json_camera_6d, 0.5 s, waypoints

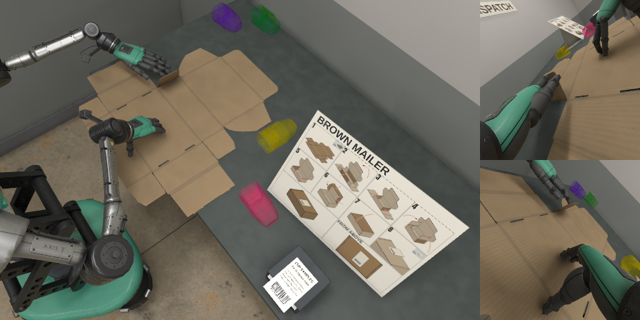R -311 -64 1122, -4 49 87, 53 -73 43, 96, tips 15 -12 123, 21 106 124, 4 106 126, -13 107 122, -28 104 102. L -336 -292 1252, 30 55 78, -90 -10 42, 31, tips 56 -104 74, 27 -146 93, 4 -153 102, -18 -145 98, -40 -121 87. Base. Camera 1794, 2 -49 -87
{"right": {"position": [-0.311, -0.064, 1.122], "rotation": [-0.847, -0.479, 0.229, 0.530, -0.730, 0.432], "gripper": 0.096, "thumb": [0.015, -0.012, 0.123], "index": [0.021, 0.106, 0.124], "middle": [0.004, 0.106, 0.126], "ring": [-0.013, 0.107, 0.122], "little": [-0.028, 0.104, 0.102]}, "left": {"position": [-0.336, -0.292, 1.252], "rotation": [-0.310, 0.828, -0.467, -0.902, -0.101, 0.419], "gripper": 0.031, "thumb": [0.056, -0.104, 0.074], "index": [0.027, -0.146, 0.093], "middle": [0.004, -0.153, 0.102], "ring": [-0.018, -0.145, 0.098], "little": [-0.040, -0.121, 0.087]}, "base": [0.000, 0.000, 0.000]}

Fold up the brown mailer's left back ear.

{"right": {"position": [-0.312, -0.057, 1.131], "rotation": [-0.852, -0.475, 0.222, 0.521, -0.719, 0.461], "gripper": 0.096, "thumb": [0.015, -0.012, 0.123], "index": [0.021, 0.106, 0.124], "middle": [0.005, 0.113, 0.125], "ring": [-0.013, 0.107, 0.122], "little": [-0.028, 0.104, 0.102]}, "left": {"position": [-0.306, -0.243, 1.271], "rotation": [-0.354, 0.814, -0.461, -0.896, -0.153, 0.418], "gripper": 0.031, "thumb": [0.056, -0.104, 0.074], "index": [0.027, -0.144, 0.097], "middle": [0.004, -0.153, 0.101], "ring": [-0.018, -0.144, 0.097], "little": [-0.040, -0.124, 0.084]}, "base": [0.000, 0.000, 0.000]}
